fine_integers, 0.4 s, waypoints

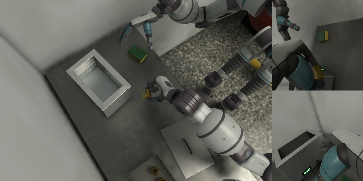R 570 -385 209, 54 54 -65, 70 -71 0, 119, tips 21 -14 152, 30 130 154, 6 130 155. L 643 -167 146, 53 -27 -80, 43 90 -1, 20, tips 21 -29 153, 23 -84 155, 9 -54 81. Camera 880 63 1129, -18 -27 -95, -83 56 0
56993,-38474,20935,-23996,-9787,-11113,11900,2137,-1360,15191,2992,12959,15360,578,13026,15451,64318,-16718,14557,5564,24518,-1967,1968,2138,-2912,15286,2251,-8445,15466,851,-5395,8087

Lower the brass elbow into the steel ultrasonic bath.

56944,-38522,20910,-23880,-9817,-11266,11900,2124,-1353,15192,2996,12954,15362,572,13023,15453,67063,-19802,23557,4435,26058,-1249,508,2455,-6384,14149,2856,-4912,14163,849,-5404,7917
